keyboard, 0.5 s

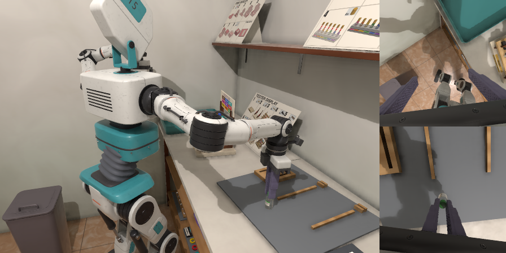R 285 533 707, 0 100 0, 12 0 -99, 16. L -294 291 1369, 0 100 0, 99 0 -15, 128. Base. Camera 1407, 0 36 93, 100 1 0

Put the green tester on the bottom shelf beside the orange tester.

R> a12 r32 w27 x16
